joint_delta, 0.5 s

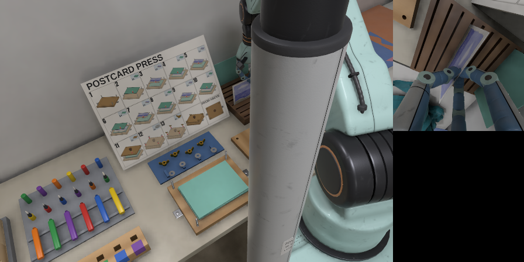R joints 16 48 85 2 43 -23, 552 -156 885, -1 0 -100, 99 10 -1, 0, tips 0 -8 146, 6 4 146, -6 4 146. Torso joints 319. Base. Camera -150 318 1559, 63 -22 -75, -42 -90 -8

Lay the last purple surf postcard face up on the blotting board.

R505450519501536495500t500511494i488492492m512492492 B500500500
